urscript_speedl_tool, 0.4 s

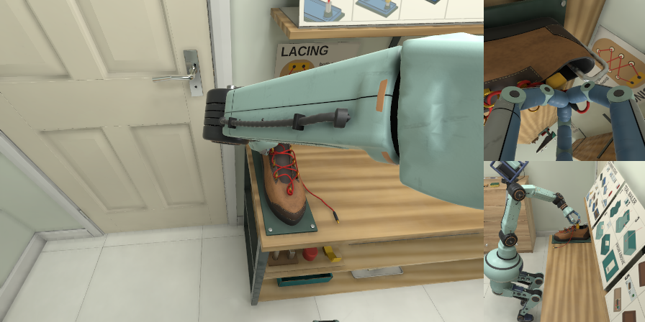R 86 347 437, 42 63 65, 28 -77 57, 0, tips 0 -3 130, 9 6 134, -9 5 133. Base. Head -5 46. Camera 1305, 0 72 70, 100 0 0

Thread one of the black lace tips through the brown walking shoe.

speedl(in_tool([-0.001, 0.007, -0.005, 0.00, 0.00, 0.00]), a=5)
rq_move(250)
set_thumb([0.000, 0.000, 0.000])
set_index([0.000, 0.000, 0.000])
set_middle([0.000, 0.000, 0.000])
set_base([0.000, 0.000, 0.000])
set_head([0.00, 0.00])
